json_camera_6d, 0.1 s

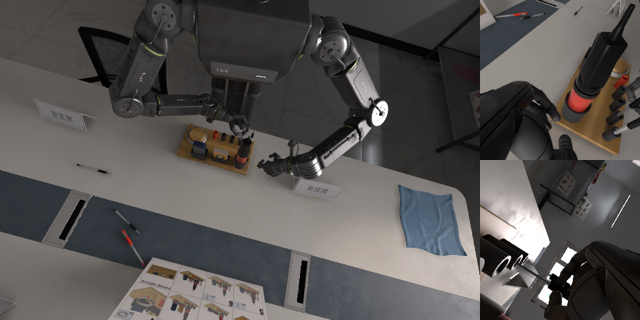R 19 -108 944, 46 89 -4, 85 -42 32, 2, tips 15 27 91, 16 48 92, 5 37 57, -9 35 51, -18 34 46. L 103 -7 877, -18 -38 91, 85 -52 -5, 11, tips 14 -23 90, 15 -56 91, 5 -36 62, -8 -33 56, -17 -33 50. Base. Camera 935, 14 -39 -91
{"right": {"position": [0.019, -0.108, 0.944], "rotation": [-0.264, 0.184, 0.947, 0.849, -0.421, 0.319], "gripper": 0.002, "thumb": [0.015, 0.027, 0.091], "index": [0.016, 0.048, 0.092], "middle": [0.005, 0.037, 0.057], "ring": [-0.009, 0.035, 0.051], "little": [-0.018, 0.034, 0.046]}, "left": {"position": [0.103, -0.007, 0.877], "rotation": [-0.493, -0.767, -0.411, 0.852, -0.520, -0.051], "gripper": 0.011, "thumb": [0.014, -0.023, 0.090], "index": [0.015, -0.056, 0.091], "middle": [0.005, -0.036, 0.062], "ring": [-0.008, -0.033, 0.056], "little": [-0.017, -0.033, 0.050]}, "base": [0.000, 0.000, 0.000]}

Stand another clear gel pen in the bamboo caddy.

{"right": {"position": [0.017, -0.110, 0.944], "rotation": [-0.264, 0.184, 0.947, 0.849, -0.421, 0.319], "gripper": 0.004, "thumb": [0.015, 0.025, 0.090], "index": [0.016, 0.050, 0.091], "middle": [0.005, 0.037, 0.057], "ring": [-0.009, 0.035, 0.050], "little": [-0.018, 0.034, 0.046]}, "left": {"position": [0.103, -0.007, 0.877], "rotation": [-0.493, -0.767, -0.411, 0.852, -0.521, -0.051], "gripper": 0.011, "thumb": [0.014, -0.023, 0.091], "index": [0.015, -0.056, 0.091], "middle": [0.005, -0.036, 0.062], "ring": [-0.008, -0.033, 0.056], "little": [-0.017, -0.033, 0.050]}, "base": [0.000, 0.000, 0.000]}
